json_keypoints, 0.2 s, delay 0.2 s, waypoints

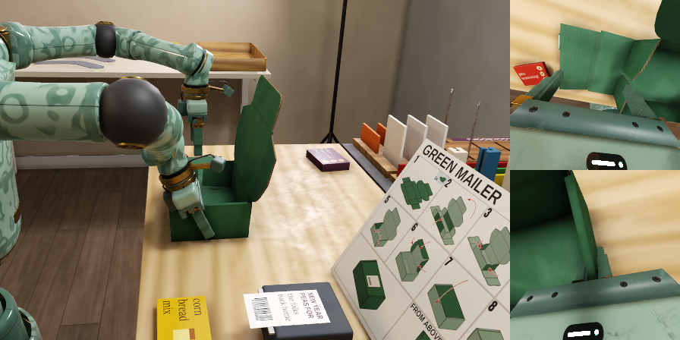R 529 -91 22, 42 -3 -91, -8 -100 0, 10. L 552 229 96, 1 -2 -100, -7 -100 2, 110. Base. Camera 378 -988 542, 24 89 -39, 97 -25 4
{"right": {"points": [478.0, -87.0, 131.0, 529.9, -75.7, 22.3, 527.5, -105.4, 22.2]}, "left": {"points": [550.9, 231.7, 216.2, 547.1, 164.0, 97.8, 556.0, 293.6, 94.7]}, "base": [0.0, 0.0, 0.000]}

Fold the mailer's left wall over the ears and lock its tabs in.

{"right": {"points": [476.9, -88.9, 112.9, 531.7, -78.9, 5.6, 529.5, -107.9, 5.8]}, "left": {"points": [554.6, 283.9, 216.2, 551.6, 243.1, 97.6, 556.8, 316.2, 95.0]}, "base": [0.0, 0.1, 0.001]}
